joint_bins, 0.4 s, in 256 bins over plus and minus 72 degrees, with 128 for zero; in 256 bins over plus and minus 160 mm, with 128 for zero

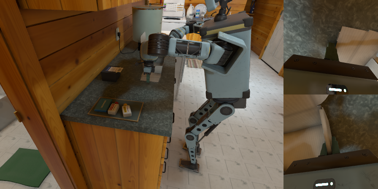R joints 107 47 -107 115 51 -60 70, 525 -190 25, 52 11 -85, 20 -98 0, 9. L joints 122 38 -122 109 94 -65 78, 445 194 15, -1 1 -100, 20 -98 -1, 0. Torso joints 473. Base. Camera 96 1127 564, 32 -76 -56, -92 -40 1

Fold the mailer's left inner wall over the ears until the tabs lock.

128 128 128 128 128 128 128 14 127 127 128 127 127 129 129 0 128 128 128 128
